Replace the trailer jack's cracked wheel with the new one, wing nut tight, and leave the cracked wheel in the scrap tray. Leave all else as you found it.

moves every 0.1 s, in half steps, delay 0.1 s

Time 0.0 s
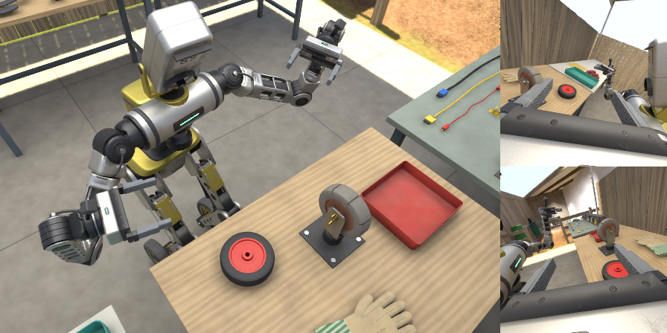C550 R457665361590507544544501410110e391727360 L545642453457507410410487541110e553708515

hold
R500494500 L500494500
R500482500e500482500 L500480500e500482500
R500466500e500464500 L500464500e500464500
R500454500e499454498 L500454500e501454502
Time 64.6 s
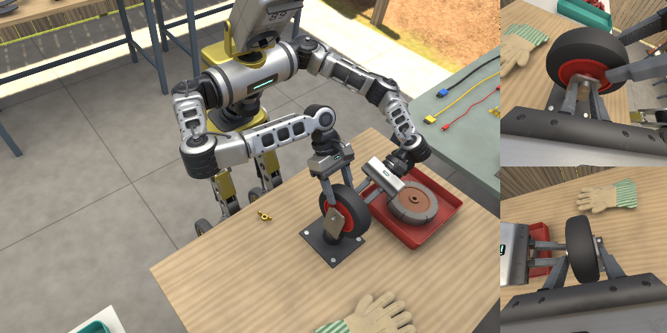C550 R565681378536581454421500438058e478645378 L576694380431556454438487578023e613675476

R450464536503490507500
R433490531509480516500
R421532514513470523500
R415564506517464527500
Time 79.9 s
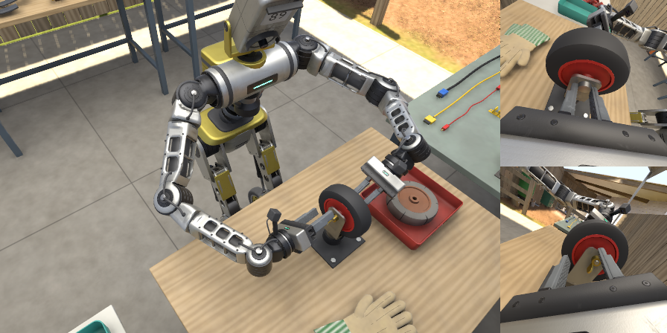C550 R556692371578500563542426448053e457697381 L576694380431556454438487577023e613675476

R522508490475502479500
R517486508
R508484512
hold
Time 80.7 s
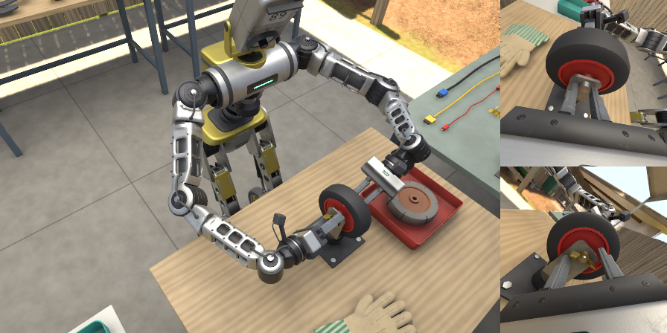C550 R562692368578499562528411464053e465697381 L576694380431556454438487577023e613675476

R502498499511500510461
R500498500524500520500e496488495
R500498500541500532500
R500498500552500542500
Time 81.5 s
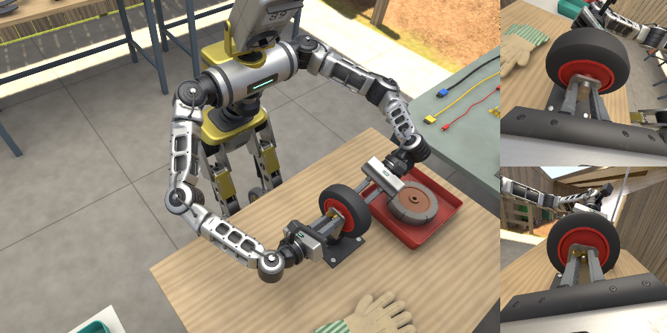C550 R562692368578501562558465427017e463693380 L576694380431556454438487577023e613675476

R500498500558500546500
R500498500556500545500
R500498500548502538500
R500498500537502529500e495486494
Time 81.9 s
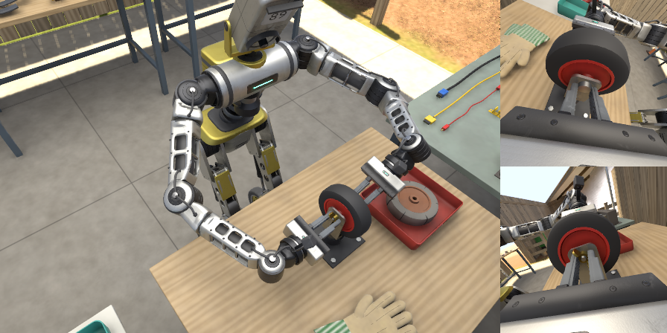C550 R562692368578501563561518423017e463691379 L576694380431556454438487577023e613675476

R500498500524500520500
R500498500516500510500
R500500500510500507500
R500500500510500507500
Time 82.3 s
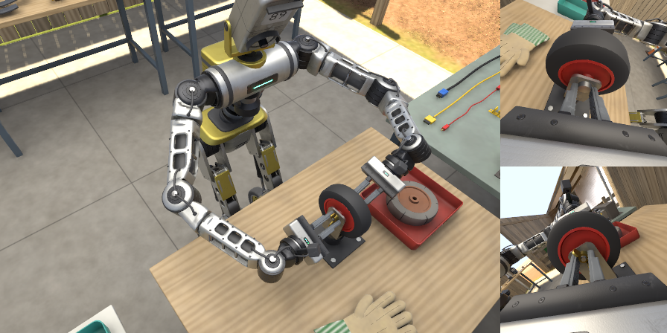C550 R562692368578501563558539428017e462689378 L576694380431556454438486577023e613675476

R500498500510502508500
R500498500510502508500
R500500500510500507500
R500500500509500505500
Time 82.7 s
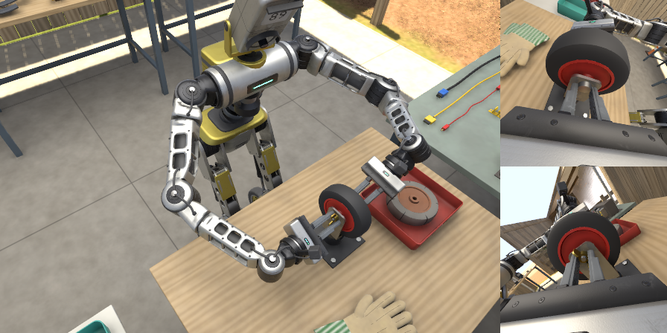C550 R562692368578501562555545430017e462689378 L576694380431556454438486577023e613675476

R500500500510500507500
R500498500510500507500
R500498500510500507500
R500498500508500507500
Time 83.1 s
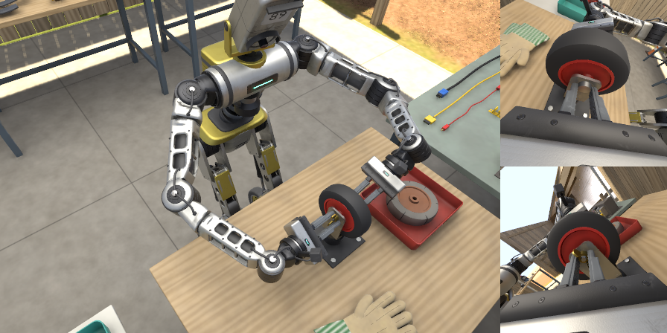C550 R562692368578500562553551433017e462689378 L576694380431556454438486577023e613675476

R500498500508500507500
R500500500509500505500
R500500500509500505500
R500500500507500506500
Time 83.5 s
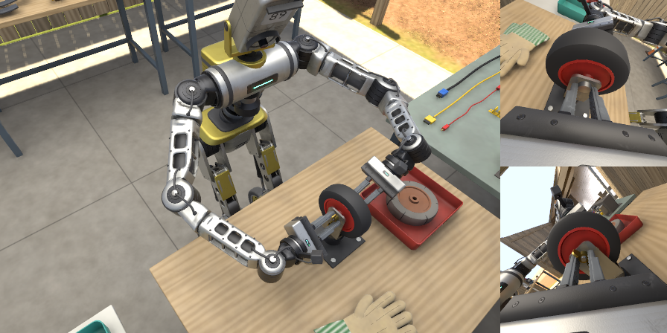C550 R562692368578500563551557435017e462688378 L576694380431556454438486577023e613675476

R500500500508500507500
R500500500510500507500
R500500500507502506500
R500500500507502506500
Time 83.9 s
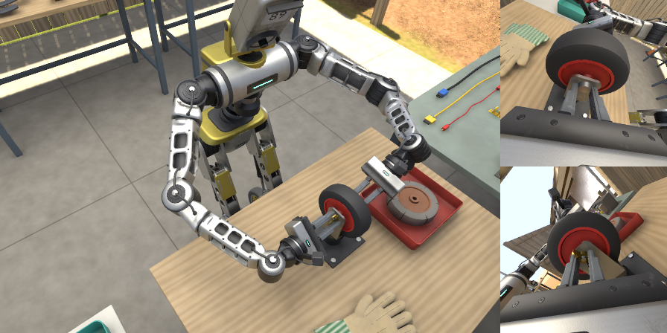C550 R562692368578500563549561438017e462688378 L576694380431556454438486577023e613675476

R500500500507500506500
R500500500507500506500
R500500500507500506500
R500500500510500507500
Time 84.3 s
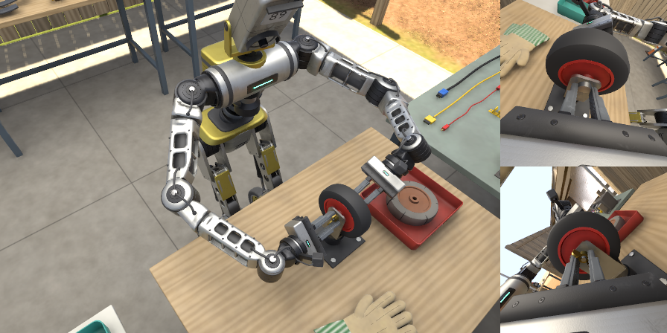C550 R562692368578500562548564440017e462688378 L576694380431556454438486577023e613675476

R500500500510500508500
R500500500514500511500
R500500500517500512500
R500500500517500512500
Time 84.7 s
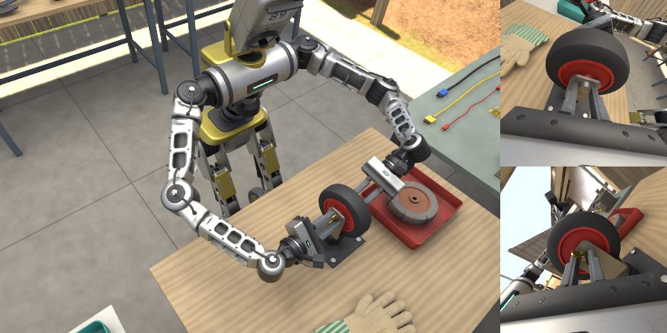C550 R562692368578500562545568443018e462688378 L576694380431556454438486577023e613675476

hold
hold
R500500500510500508540 L497500499499500498540
R500500500510500508540 L497500499499500498540
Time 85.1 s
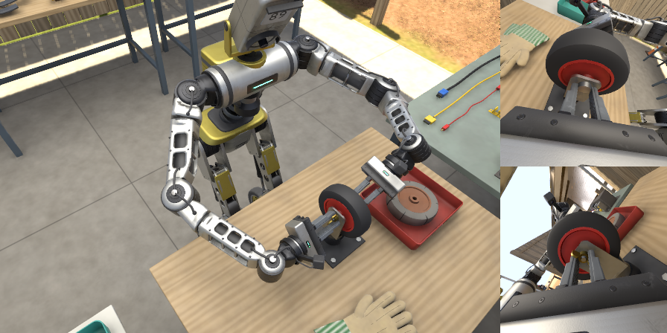C550 R562692368578500562544570444019e462688378 L576694380431556454438486577023e613675476

R499500498510500507537 L497502499499500498540
L496502500500500500512
hold
hold
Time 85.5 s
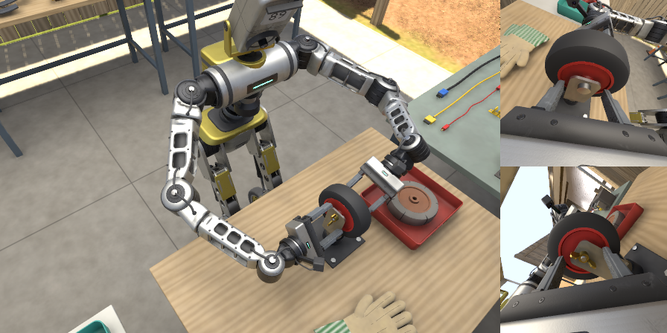C550 R562692368578500562542574447070e462687377 L575694379431556454438487577070e613675476

R499498498 L503498503
R483498488 L516488510
R467500476498500501500 L529476520
R452498467494502501500 L535468533499494498500
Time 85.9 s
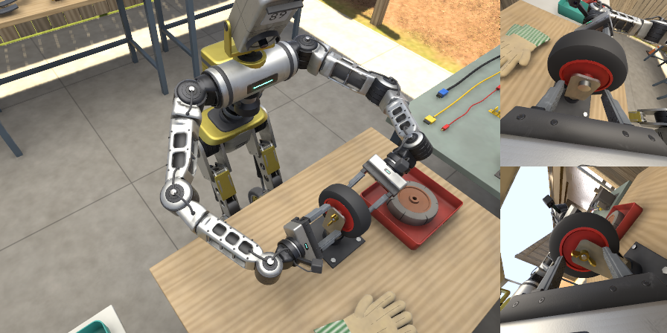C550 R560692366578500562542574447070e461687377 L578692381431556454438487577070e613674477

R446492468487506501500 L535462543498486496500
R446484483473510504500 L527460558495474494500
R452478496460512505500 L515464568494462492500
R452474502456514505500 L510466570494458492500
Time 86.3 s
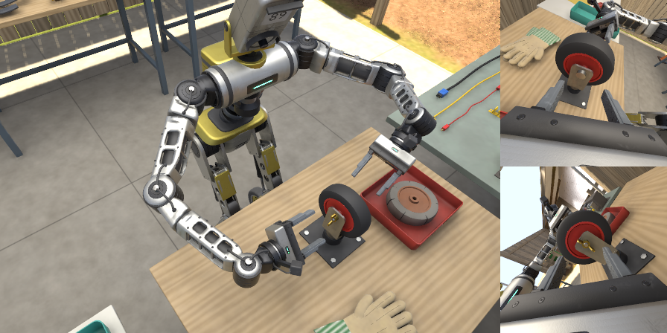C550 R548690361581511557537566434070e451684377 L584684392441557443426491567070e620671490

R452474502456516505500 L508468567494462492500
R452472500456516505500 L504474557497468493500
R452472500456514505500 L502478548498472495500
R455474498459514506500 L502484534497480497500
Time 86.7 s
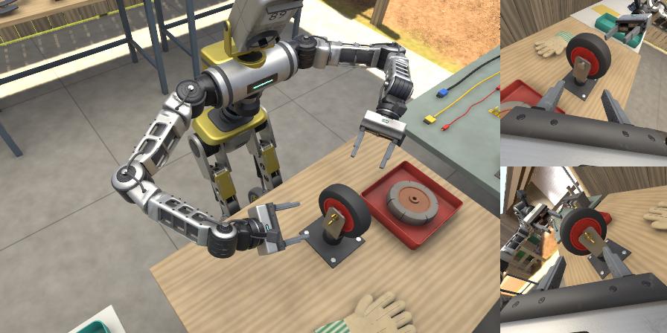C550 R536683361587533537524536410070e429674381 L586677407466557425409500541070e625664514

R458476499460514505500 L504488523497486499500
R464478499467510504500 L503494512
R471482498473508504500 L500498504
R478488499479506503500
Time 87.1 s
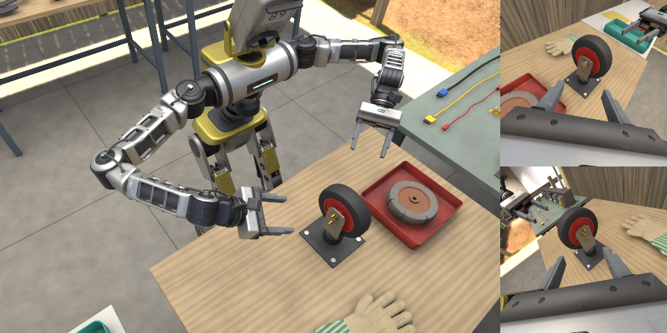C550 R529678361588543521516514402070e421669386 L587675410471556423406501535070e625663518

R485490500486504502500
R491494500494502501500
R497498499
R500500500500500500500
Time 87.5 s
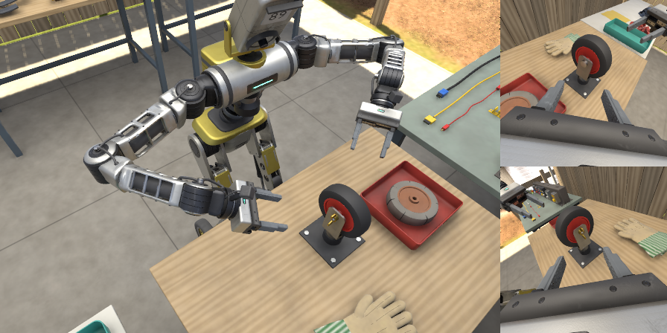C550 R526676361588545514513505401070e416667389 L586675410471557423407501536070e625663518

hold
hold
hold
hold
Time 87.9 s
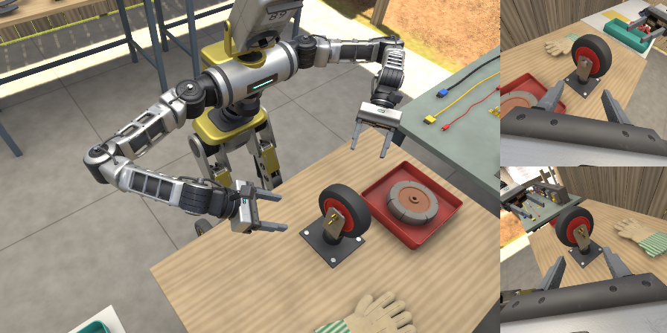C550 R526676361588545514513505401070e416667389 L586675410471557423407500536070e625663518

hold
hold
hold
hold
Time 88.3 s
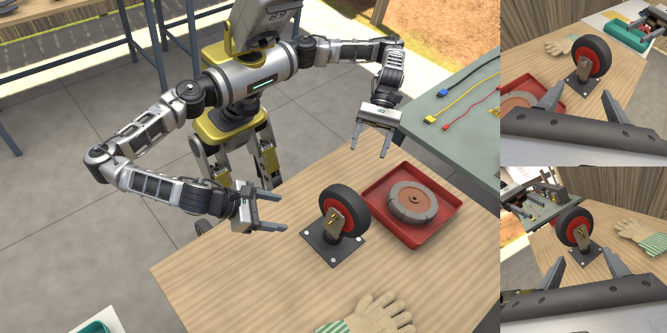C550 R526676361588545514513505401070e416667389 L586675410471557423407500536070e625663518

done
